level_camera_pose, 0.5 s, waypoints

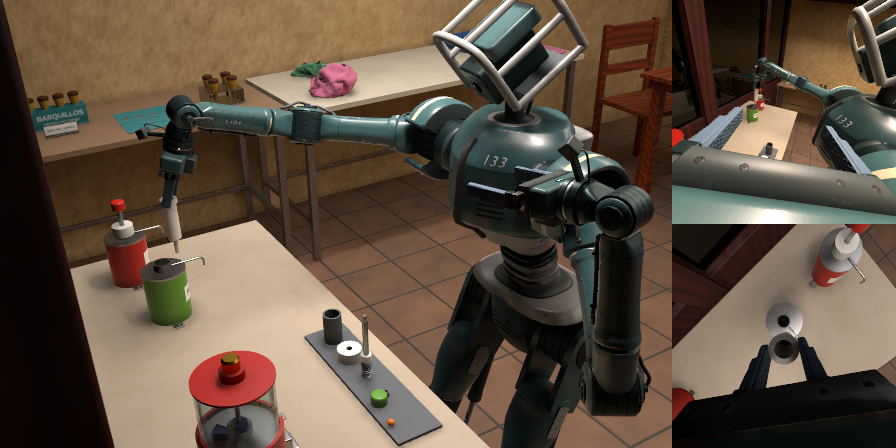R -412 641 1467, -30 95 1, 1 0 100, 38. L 236 451 1035, -66 7 75, 75 8 66, 110. Base. Camera 1751, -2 44 90, 100 5 0
R397660617470595501501500600038 L559613509434507575575508566110 B500500500

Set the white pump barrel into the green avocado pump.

R388665616470595502501499600028
